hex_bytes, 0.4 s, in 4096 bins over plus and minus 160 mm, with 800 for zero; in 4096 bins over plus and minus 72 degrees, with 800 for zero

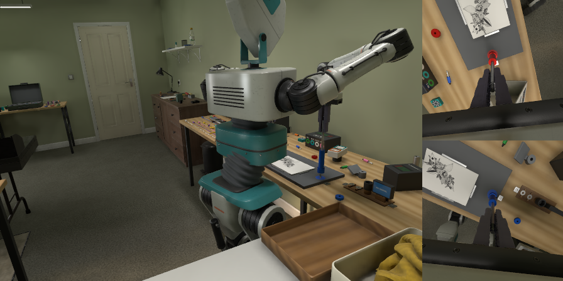R 479 337 1160, 0 100 0, 66 0 -75, 9. L 328 361 1511, 0 100 0, -98 0 -21, 9. Base. Camera 576, -2 29 96, 100 7 0

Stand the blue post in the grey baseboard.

8077EA8477FF7FF7FBFFF800800800800800800FFF800800800
